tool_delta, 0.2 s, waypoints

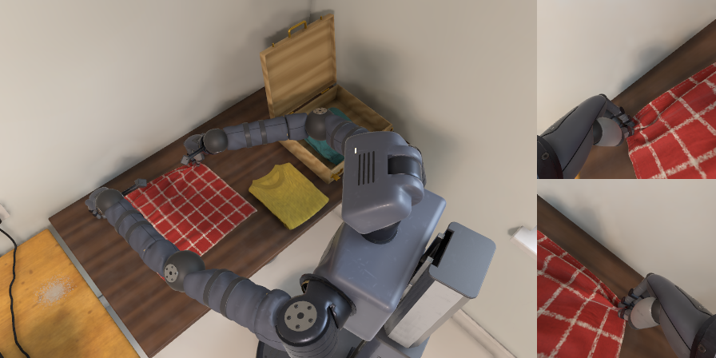R -197 1251 930, -1 100 0, -67 -1 74, 0, tips 15 38 125, 22 51 126, 2 47 125, -12 47 121, -28 49 109. L -436 1250 733, 0 100 0, 66 0 -75, 0, tips 16 -44 124, 22 -54 126, 3 -46 125, -13 -47 122, -28 -49 109. Base. Camera 1266, 3 82 57, 100 -4 0

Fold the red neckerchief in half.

R499497494501499500501t506540478i497476488m503491495r500501500l500500500 L499504493499500499501t504463478i496523489m503510494r500499500l500500500
